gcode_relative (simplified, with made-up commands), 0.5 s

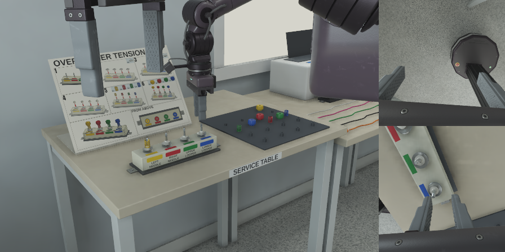R 478 -219 959, 0 0 -100, 67 -74 0, 29. L 286 394 1221, 0 0 -100, 0 -100 0, 110. Base. Camera 37 742 1308, 42 -84 -34, -90 -43 -3

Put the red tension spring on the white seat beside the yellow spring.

T1 G91 G1 X-52.0 Y-107.6 Z-14.6
T2 G91 G1 X-0.2 Y-0.8 Z0.3
